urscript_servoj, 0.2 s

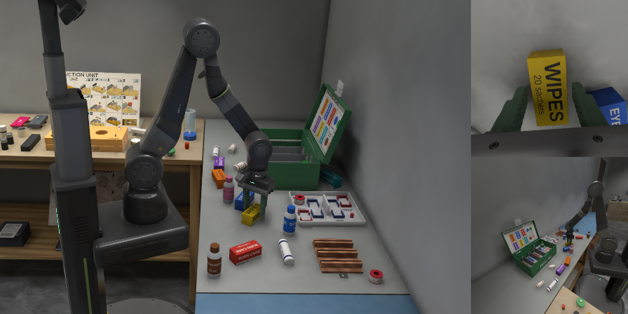R joints 15 30 113 0 37 -46, 383 -153 843, 0 0 -100, -51 86 0, 52. Torso joints 408. Base. Camera -279 -1318 1642, 41 81 -42, 90 -43 4
servoj([0.2590, 0.5296, 1.9649, 0.0003, 0.6489, -0.7975])
rq_move(135)
set_torso([0.408])
set_base([0.000, 0.000, 0.0000])

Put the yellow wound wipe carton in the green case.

servoj([0.2592, 0.5259, 1.9704, 0.0000, 0.6397, -0.7975])
rq_move(172)
